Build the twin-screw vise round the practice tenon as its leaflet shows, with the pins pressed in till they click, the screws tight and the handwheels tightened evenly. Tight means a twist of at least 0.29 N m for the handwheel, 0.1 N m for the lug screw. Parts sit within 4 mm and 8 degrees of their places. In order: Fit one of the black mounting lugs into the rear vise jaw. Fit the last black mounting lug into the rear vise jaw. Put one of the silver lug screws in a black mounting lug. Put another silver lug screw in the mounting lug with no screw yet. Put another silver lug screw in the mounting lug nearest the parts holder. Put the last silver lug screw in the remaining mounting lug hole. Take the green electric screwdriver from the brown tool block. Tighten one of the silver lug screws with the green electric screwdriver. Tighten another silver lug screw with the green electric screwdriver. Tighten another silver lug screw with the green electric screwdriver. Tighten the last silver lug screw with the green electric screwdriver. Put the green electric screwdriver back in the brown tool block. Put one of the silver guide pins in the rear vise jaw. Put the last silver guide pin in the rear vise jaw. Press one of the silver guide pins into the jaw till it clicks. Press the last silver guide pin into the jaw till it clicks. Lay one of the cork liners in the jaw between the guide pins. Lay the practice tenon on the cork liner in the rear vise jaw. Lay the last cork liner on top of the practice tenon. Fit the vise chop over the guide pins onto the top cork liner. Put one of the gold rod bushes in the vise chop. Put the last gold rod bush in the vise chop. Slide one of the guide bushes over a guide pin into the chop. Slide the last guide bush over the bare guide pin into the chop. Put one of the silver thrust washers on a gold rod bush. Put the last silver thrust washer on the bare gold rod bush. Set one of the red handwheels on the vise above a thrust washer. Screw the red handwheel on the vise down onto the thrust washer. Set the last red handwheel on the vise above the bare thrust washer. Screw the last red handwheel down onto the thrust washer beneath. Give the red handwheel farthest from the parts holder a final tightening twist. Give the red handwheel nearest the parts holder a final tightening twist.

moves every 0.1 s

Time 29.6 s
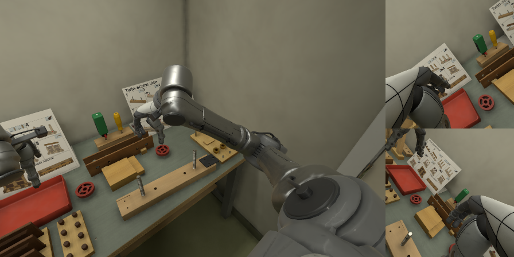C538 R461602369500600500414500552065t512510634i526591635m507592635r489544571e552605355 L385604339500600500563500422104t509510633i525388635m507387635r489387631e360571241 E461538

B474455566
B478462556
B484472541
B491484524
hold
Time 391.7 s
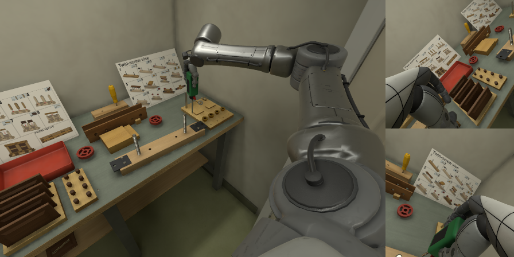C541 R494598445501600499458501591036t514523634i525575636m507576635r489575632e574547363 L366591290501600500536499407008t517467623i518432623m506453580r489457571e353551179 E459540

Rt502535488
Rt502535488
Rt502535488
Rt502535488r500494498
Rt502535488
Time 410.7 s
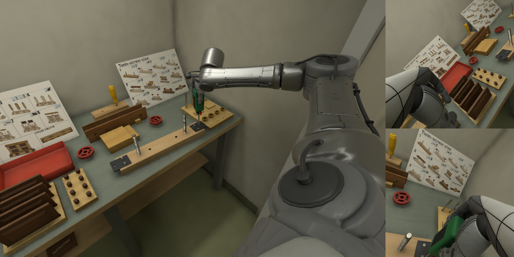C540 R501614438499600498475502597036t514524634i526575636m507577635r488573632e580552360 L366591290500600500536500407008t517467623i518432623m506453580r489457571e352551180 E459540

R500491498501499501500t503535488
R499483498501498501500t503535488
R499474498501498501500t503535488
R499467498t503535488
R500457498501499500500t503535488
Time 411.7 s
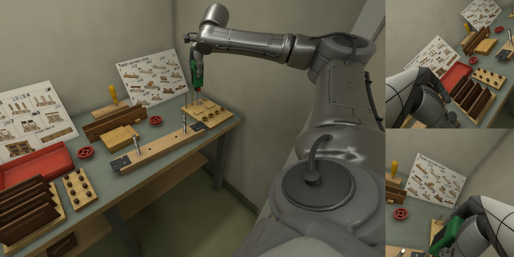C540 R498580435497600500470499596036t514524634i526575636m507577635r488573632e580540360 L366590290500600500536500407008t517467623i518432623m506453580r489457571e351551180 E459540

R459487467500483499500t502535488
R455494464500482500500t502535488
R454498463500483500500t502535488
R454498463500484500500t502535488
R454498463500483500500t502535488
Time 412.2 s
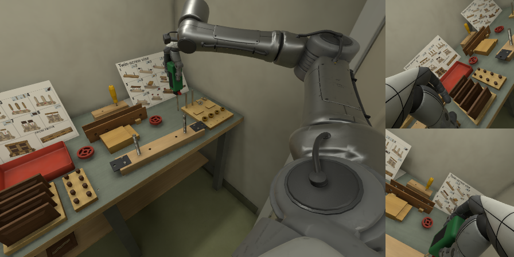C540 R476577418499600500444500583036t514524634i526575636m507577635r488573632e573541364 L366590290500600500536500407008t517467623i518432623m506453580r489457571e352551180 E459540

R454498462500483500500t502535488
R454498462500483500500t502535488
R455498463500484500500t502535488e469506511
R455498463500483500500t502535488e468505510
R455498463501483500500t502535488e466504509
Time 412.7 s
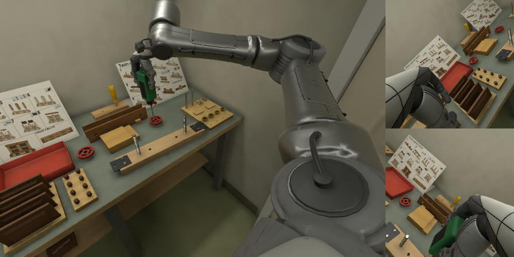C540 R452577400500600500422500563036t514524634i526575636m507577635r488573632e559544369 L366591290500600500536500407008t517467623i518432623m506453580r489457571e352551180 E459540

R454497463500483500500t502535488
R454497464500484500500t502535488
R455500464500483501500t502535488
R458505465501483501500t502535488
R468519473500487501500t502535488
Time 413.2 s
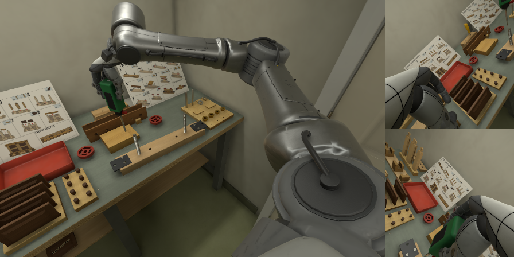C540 R429578382500600500407500537036t514524634i526575636m507577635r488573632e540547372 L366590290500600500536500407008t517467623i518432623m506453580r489457571e352551180 E459540

R480536483500493500500t501535488
R492546492t501535488
R499546497t501535488
R502539500t501535488
R502533499t501535488e502519498
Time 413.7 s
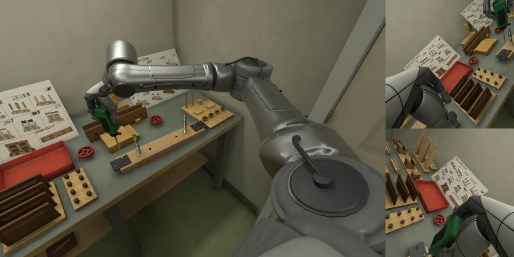C540 R423597377500600500405500531036t514524634i526575636m507577635r488573632e536559372 L366590290500600500536500407008t517467623i518432623m506453580r489457571e352551180 E459540

R501524499t501535488e499512499
R501518499t501535488
R502511500t501535488
R501502500t501535488
Rt501535488
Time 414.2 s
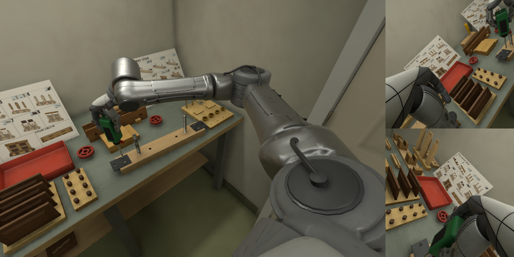C540 R423607378500600500405500531036t514524634i526575636m507577635r488573632e537564372 L366590290500600500536500407008t517467623i518432623m506453580r489457571e352551180 E459540

Rt501535488
Rt501535488
Rt501535488
Rt501535488
R502498500t501535488
Rt501535488
Rt501535488
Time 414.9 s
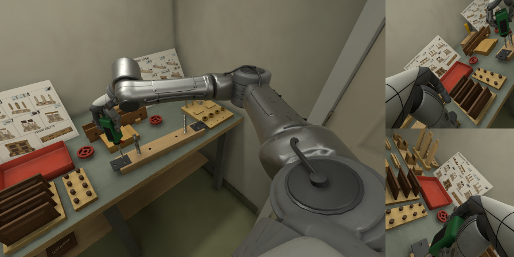C540 R424607378500600500405500531036t514524634i526575636m507577635r488573632e537564372 L366590290500600500536500407008t517467623i518432623m506453580r489457571e352551180 E459540

Rt501535488
Rt500535488
R501500500t500535488
R501505502498500500500t500535488
R501509503497500500500t500535488
R501509503497500500500t500535488
R501507502498500500500t500535488
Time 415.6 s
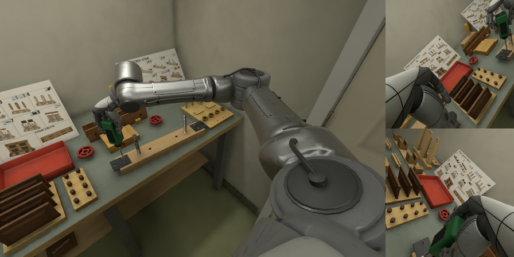C540 R424611379500600496405501531036t514524634i526575636m507577635r488573632e537565371 L366590290500600500536500407008t517467623i518432623m506453580r489457571e352551180 E459540

R501506501t500535488
R501505499t500535488
Rt500535488
Rt500535488
Rt500535488
Rt500535488
R501499499t500535488
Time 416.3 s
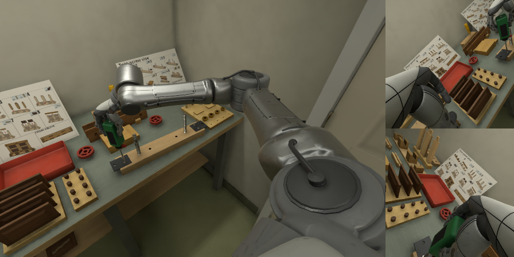C540 R424613379500600496405501531036t514524634i526575636m507577635r488573632e537567371 L366590290500600500536500407008t517467623i518432623m506453580r489457571e352551180 E459540

R501502499t500535488
R501504499t500535488
R501505499t500535488
R501506499t500535488
R501507499t500535488
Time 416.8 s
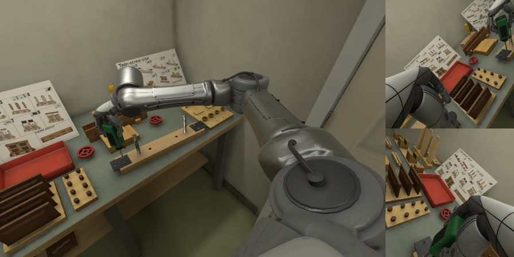C540 R423615379500600496405501531036t514524634i526575636m507577635r488573631e536568372 L366590290500600500536500407008t517467623i518432623m506453580r489457571e352551180 E459540

R501508500t499535488
Rt499535488
R502508500t499535488
R503509500t499535488
Rt499534488
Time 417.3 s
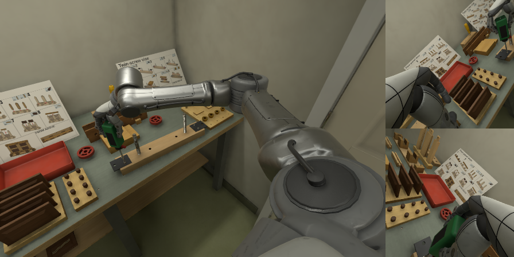C540 R423615380500600496405501531035t514524634i526575636m507577635r488573631e536568372 L366590290500600500536500407008t517467623i518432623m506453580r489457571e352551181 E459540

R503508500499500500500t499534488
Rt499534488
Rt499535488
Rt499535489
R503508500t499534489
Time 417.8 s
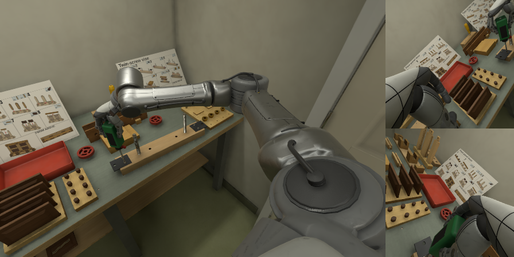C540 R423615379499600496405501530035t514524633i526575636m507577635r488573631e536568372 L366590290500600500536500407008t517467623i518432623m506453580r489457571e352551181 E459540

Rt499534489
Rt499534489
R502508500t499535489
Rt499535489
Rt499534489
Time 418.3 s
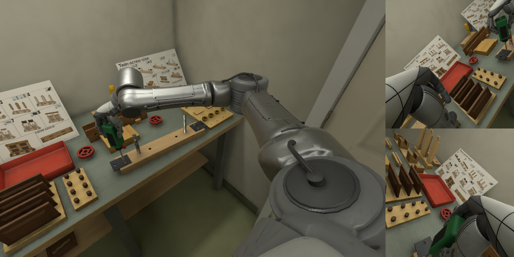C540 R423616379499600496405501530036t514524633i526575636m507577635r488573631e536569372 L366590290500600500536500407008t517467623i518432623m506453580r489457571e352551181 E459540

R503508500t499535488
Rt499535488
Rt498535489
R502508500t498535489
Rt498535489
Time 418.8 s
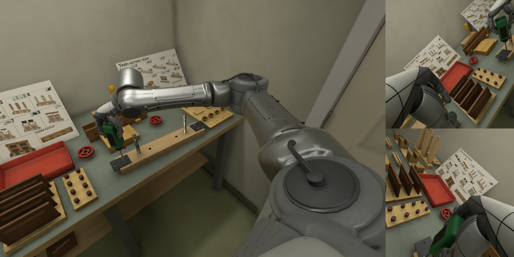C540 R423616380499600496405500530035t514524633i526575636m507577635r488573631e536569372 L366590290500600500536500407008t517467623i518432623m506453580r489457571e352551181 E459540

Rt498535488
R503508500t498535488
Rt498535488
R503508500t498535489
Rt498535489
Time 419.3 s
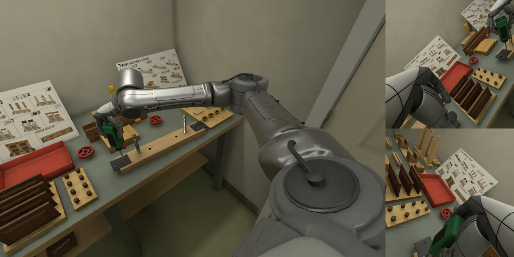C540 R423616380499600496405501530036t514524633i526575636m507577635r488573631e536569372 L366590290500600500536500407008t517467623i518432623m506453580r489457571e352551181 E459540

R502508500t498535489
R502508500t498535488i497480494
Rt498535488
Rt498535488
Rt498535489
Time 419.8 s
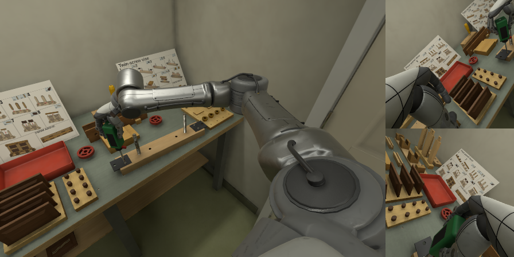C540 R423616380499600496404501529036t514524633i527575636m508578635r488573631e536569371 L366590290500600500536500407008t517467623i518432623m506453580r489457571e352551181 E459540

R503509499t498534489
Rt498534489
Rt498534489
Rt498534489
Rt498534489
Rt498534489
Rt498534489
Rt498534489
Rt498534489
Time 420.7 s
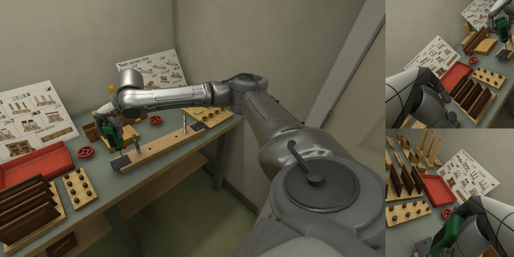C540 R423616379499600496404500529036t514524633i527574636m508578635r488572631e536569372 L366590290500600500536500407008t517467623i518432623m506453580r489457571e352551181 E459540

R503508501500501499500t498534489
R503508501500498499500t498534489
R503507501499496500500t498534489
R503506501499496500500t498534489
R503505501500497500500t498534489
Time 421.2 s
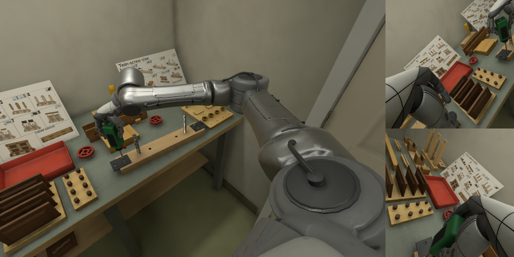C540 R423616379500600496402501522036t514524633i527575636m507577635r487571631e536568372 L366590290500600500536500407008t517467623i518432623m506453580r489457571e352551181 E459540

R503504500500498499500t498534489
R503502499t498534489
R502500499t498534489
R502497500t498534489
R502494500t498534489
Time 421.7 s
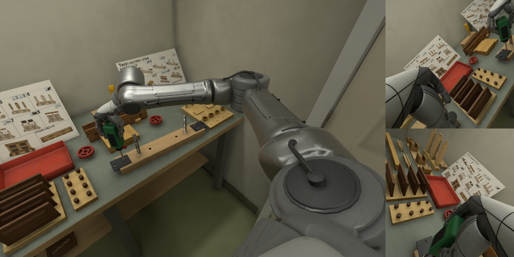C540 R424616379501600496402502521036t514524633i527575636m507577635r487571631e537567371 L366590290500600500536500407008t517467623i518432623m506453580r489457571e352551180 E459540

R501491499t498534489
R501488498t498534488
R501489498t498534488
Rt498534488
R501497500t498534488
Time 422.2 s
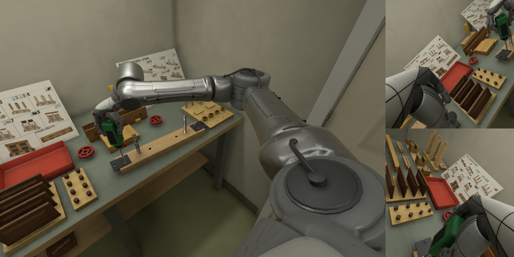C540 R423613379500600496402501521036t514524633i527575636m507578635r487571631e537566372 L366590290500600500536500407008t517467623i518432623m506453580r489457571e352551180 E459540

Rt497534488m499488496
Rt497534488
R501496499t497534488
R500491499500499501500t497534488
R498487500t497534488
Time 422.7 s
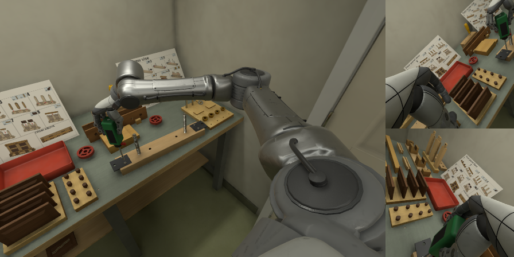C540 R423611379500600496402501520036t514524633i527575636m507578635r487571631e537565371 L366590290500600500536500407008t517467623i518432623m506453580r489457571e352551180 E459540

R495487505501502501500t497534488
R492490508502505500500t497534488
R492493510503506500500t497534488
R493496509503506500500t497534488
R495496508502506500500t497534488
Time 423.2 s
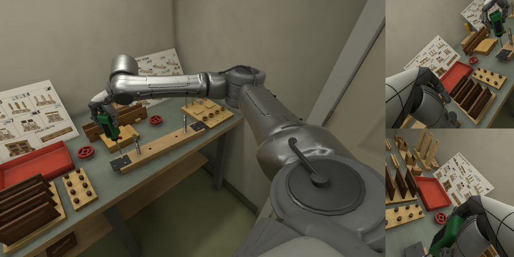C540 R419608384500600499404500528036t514524633i527575636m507578635r487571631e533564372 L366590290500600500536500407008t517467623i518432623m506453580r489457571e352551180 E459540

R496496505501504500500t497534488
Rt497534488
R500498500t497534488
Rt497534488i497479493
Rt497534488
R502500500t497534488
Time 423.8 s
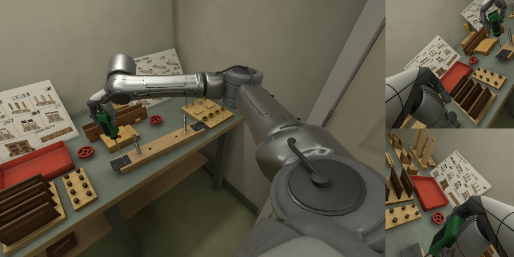C540 R418607385500600499405500531036t514524633i527575636m507577635r487571631e531564372 L366590290500600500536500407008t517467623i518432623m506453580r489457571e352551180 E459540

R502504501499500501500t497534488
R502508502497500501500t497534488
R501509502497500501500t497534488
R501508502497500501500t497534488e499503499
R502507501t497534488e499503499
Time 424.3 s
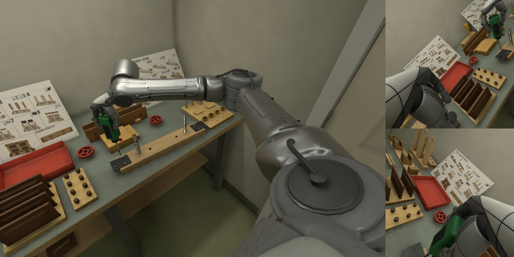C540 R418613386498600495405500531036t514524633i527575636m507577635r487571631e532566371 L366590290500600500536500407008t517467623i518432623m506453580r489457571e352551180 E459540

R502504500500500500500t497534488e498503499
Rt497534488e496501500
Rt497534488
R501498499t497534488
Rt497534488
R501500499t497534488
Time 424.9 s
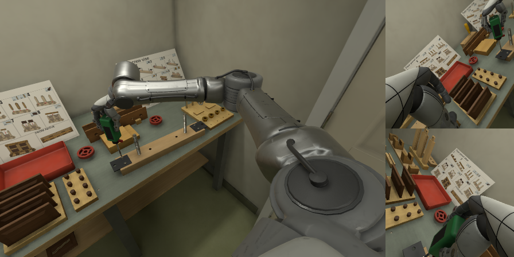C540 R419614386499600495405500531036t514524633i527575636m507577635r487571631e532567371 L366591290500600500536500407008t517467623i518432623m506453580r489457571e352551180 E459540

R501502499t497534488
R501504499t497534488i496479493
R501505499t497534488
R501505499t497534488
R501507498t496534488r502498500
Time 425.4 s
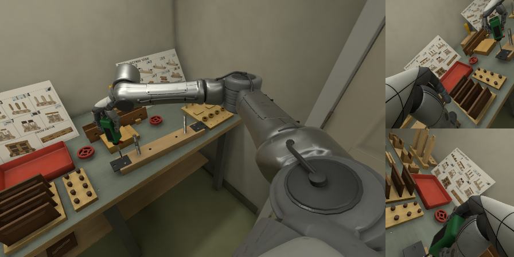C540 R418615386498600495405500531035t514524633i527575636m507577635r487571631e532568371 L366590290500600500536500407008t517467623i518432623m506453580r489457571e352551180 E459540

R501508499t496534488
Rt496534489
R502509500t496534489r501497500
R502509499t496534489
R502510499t496534489
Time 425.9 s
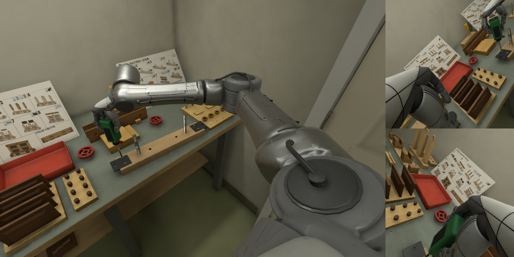C540 R418616387498600496405499531035t514524633i527575635m507577635r488571632e531568372 L366591290500600500536500407008t517467623i518432623m506453580r489457571e352551181 E459540

Rt496534489
Rt496534489
Rt496534489
Rt496534489
Rt496534489
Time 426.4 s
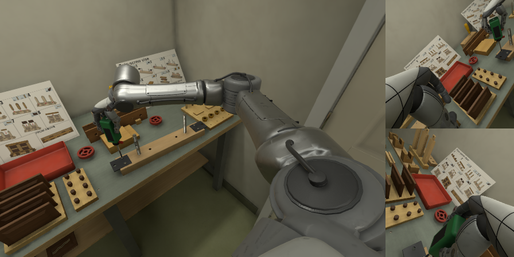C540 R418616387498600496405500531035t514524633i527575635m507577635r488571632e531569372 L366591290500600500536500407008t517467623i518432623m506453580r489457571e352551181 E459540

Rt496534489
R502509499t496534489
Rt496534489
R502509499t496534489
Rt496534489
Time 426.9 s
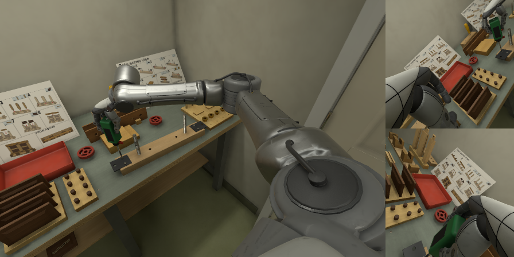C540 R418616387498600496405500531035t514524633i527575635m507577635r488571632e531569372 L366591290500600500536500407008t517467623i518432623m506453580r489457571e352551181 E459540

R502509499t496534489
Rt496534489
R502509499t496534489
Rt496534489
R502509499t496534489
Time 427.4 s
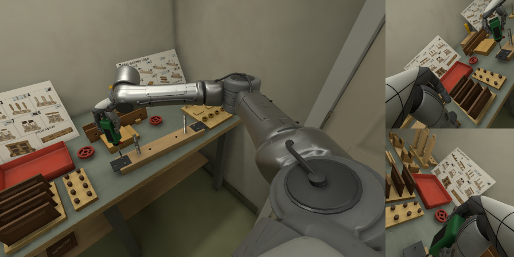C540 R418617387498600496405500531035t514524633i527575635m507577635r488571632e531569371 L366590290500600500536500407008t517467623i518432623m506453580r489457571e352551181 E459540

Rt496534489
R502509499t496534489
Rt496534489
R502509499t496534489
Rt496534489
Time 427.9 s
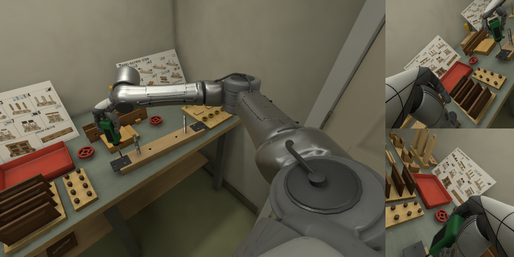C540 R418617387498600496405500530035t514524633i527575635m507578635r488571632e531569371 L366590290500600500536500407008t517467623i518432623m506453580r489457571e352551181 E459540

R503510499t496534489
Rt496534489r501497499
R503509499t496533489
Rt496533489
Rt496533489r501496499
R503510499t496534489
Rt496534489
Rt496534489
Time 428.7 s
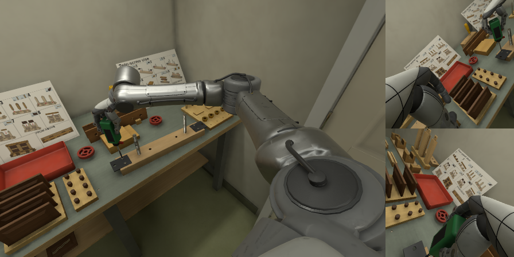C540 R418617387498600496404499529036t514524633i527574635m508578635r489571632e531569372 L366590290500600500536500407008t517467623i518432623m506453580r489457571e352551181 E459540

Rt496534489
Rt496534489
Rt496534489
Rt496534489
Rt496534489
Rt496534489
R502509500499501500500t496534490
R502509500499498500500t496534490
R503508500499495500500t496534489
R503507499499495499500t496534489r501497499
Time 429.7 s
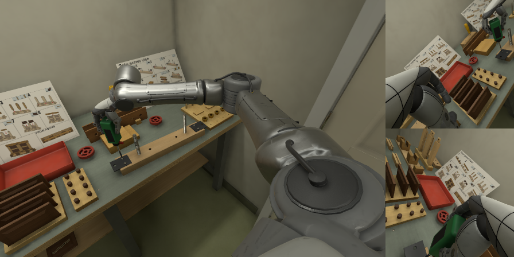C540 R418617387498600496403499525035t514524633i527574635m508577635r488570632e531569372 L366590290500600500536500407008t517467623i518432623m506453580r489457571e352551181 E459540

R502506499499496500500t496534489r501498499
R502505499t496534489m499489497
R502503500500499500500t496534489
R502501499t496534489r501497499
R502498499t496534489
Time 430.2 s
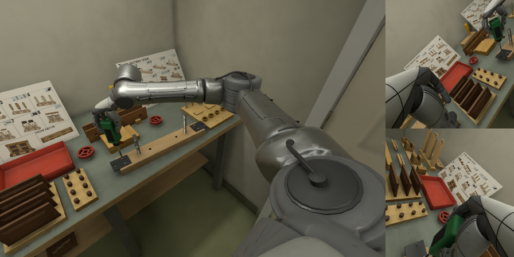C540 R418617386499600495402500521036t514524633i527575635m507577635r488570631e531568371 L366590290500600500536500407008t517467623i518432623m506453580r489457571e352551180 E459540

R502495499t496534489
R501491499t496534489
R501488499t496534489
R501490499t496534489
R501494499t496534489
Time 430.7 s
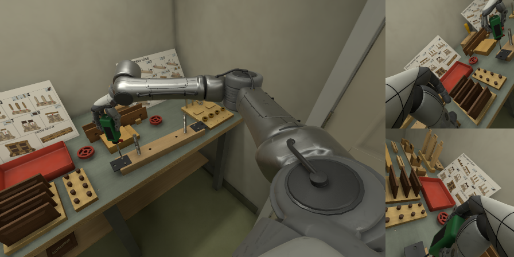C540 R419614386499600495402500521036t514524633i527575635m507577635r488570631e532566371 L366590290500600500536500407008t517467623i518432623m506453580r489457571e352551180 E459540

R501497499t496534489
Rt496534489
Rt496534489
R501495499t496534489
R501488499500499500500t496534489
R501479499501498500500t496534489
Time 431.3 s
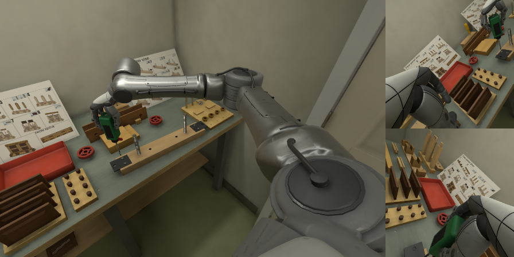C540 R419611386499600495402500520036t514524633i527575635m507577635r488570631e532565371 L366590290500600500536500407008t517467623i518432623m506453580r489457571e352551180 E459540

R501470499t496534489
R500462498t496534489
R500453498t496534489
R502446500t496534489e496471501
R505443505t496534489e496469501
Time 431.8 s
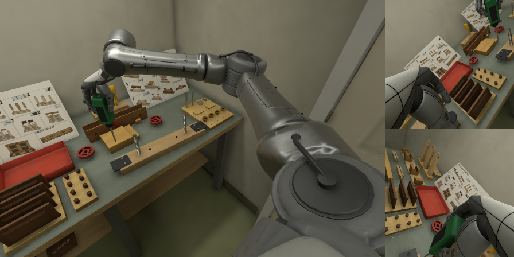C540 R419590386499600496402500520036t514524633i527575635m507577635r488570631e531555372 L366591290500600500536500407008t517467623i518432623m506453580r489457571e352551180 E459540

R509449512500503500500t496534489e498474500
R517465524500510500500t496534489e504483500
R525482537500517500500t496534489e512490500
R531492545500519500500t496534489e515495500
R533498547500519500500t496534489e516496499
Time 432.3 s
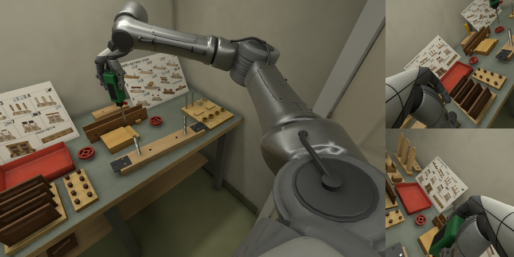C540 R427578400498600496408500538036t514524633i527575635m507577635r488570631e536547372 L366592290500600500536500407008t517467623i518432623m506453580r489457571e352552180 E459540

R533502547500519500500t496534489
R532504547500519500500t496534489
R531507546500519500500t496534489
R531513546500519499500t496534489
R531516545501518499500t496534489
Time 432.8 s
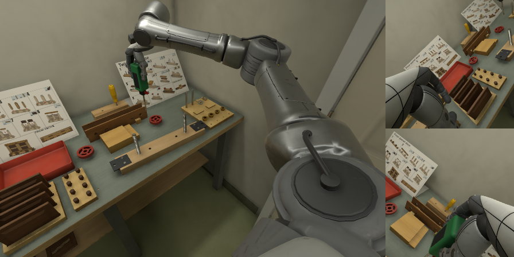C540 R443580425497600495425501566036t514524633i527575635m507577635r488570631e543546372 L366590290500600500536500407008t517467623i518432623m506453580r489457571e352551180 E459540

R530519545501518500500t496534489
R530519544501518500500t496534489
R529519543501518500500t496534489e493507501
R528517540501516499500t496534489
R525515536501515500500t496534489
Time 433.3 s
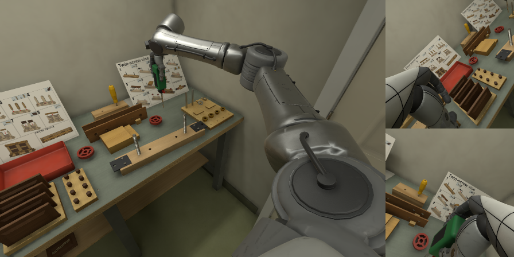C540 R458591448496600496449501586036t514524633i527575635m507577635r488570631e542551372 L366590290500600500536500407008t517467623i518432623m506453580r489457571e352551179 E459540

R521514531501513500500t496534489r502497499
R518511526501511500500t496534489
R514508520501509499500t496534489
R510505514501506499500t496534489
R505502506501503500500t496534489
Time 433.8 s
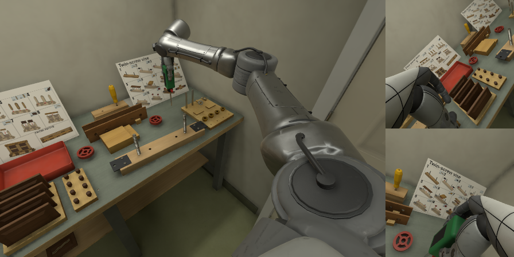C540 R467597461496600497466501594036t514524633i527575635m507577635r488570632e538554372 L366590290500600500536500407008t517467623i518432623m506453580r489457571e352551179 E459540

Rt496534489
Rt496534489
Rt496534489
Rt496534489
Rt496534489
R500497497t496534489
R500497497t496534489
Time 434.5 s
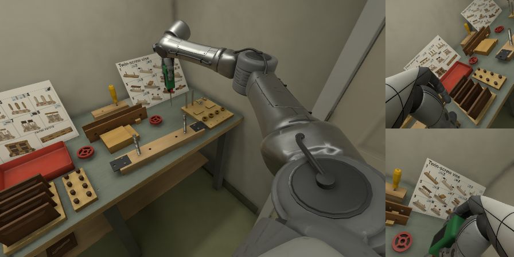C540 R466597461495600498466501594036t514524633i527575635m507577635r488570632e538554372 L366590290500600500536500407008t517467623i518432623m506453580r489457571e352551179 E459540

Rt496534489
R500498498t496534489
Rt496534489
Rt496534489
Rt496534489 B504498506
Rt496534489 B513496517
Rt496534489 B525492532
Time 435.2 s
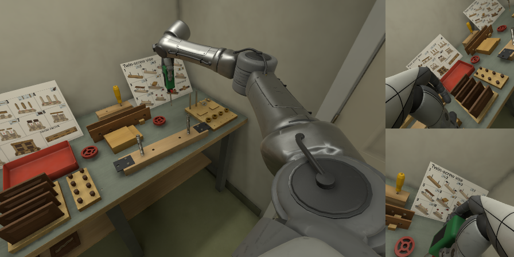C540 R466596462495600498466500594036t514524633i527574635m507577635r488570632e538554372 L365590290500600500536500407008t517467623i518432623m506453580r489457571e351551181 E459540

Rt496534489 B535490544
R496501501499500499500t496534489 B542488554
Rt496534489 B546487560
Rt496534489 B548486562
Rt496534489 B546487559
